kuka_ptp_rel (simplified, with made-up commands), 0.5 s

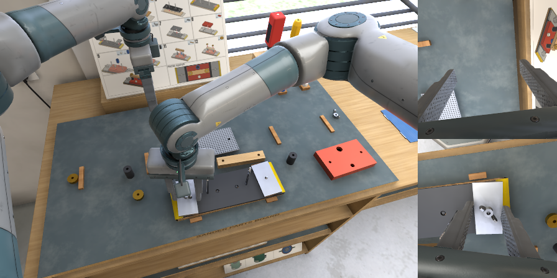R joints 82 2 -100 107 -102 82 -57, 435 106 59, 0 0 -100, 28 96 0, 46. L joints 89 22 -95 70 91 -84 -42, 735 141 135, 0 0 -100, 100 0 0, 105. Torso joints 763. Base. Camera 161 124 632, 59 -16 -79, -26 -96 0

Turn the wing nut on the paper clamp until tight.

R: PTP_REL {A1 0.56, A2 -0.10, A3 -0.61, A4 -0.02, A5 0.39, A6 -0.72, A7 -11.68}
